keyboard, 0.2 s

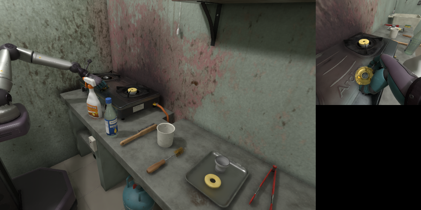R -389 499 1210, 34 81 48, 83 -2 -56, 42, tips 16 4 124, 15 79 125, 6 44 72, -10 40 64, -21 39 58. Base. Camera 636, 1 47 88, 100 -3 0

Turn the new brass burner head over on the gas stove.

> x16 thumb 0 5 -1 index 0 -4 -1 middle 0 0 -2 ring 0 0 -2 little 1 0 -2
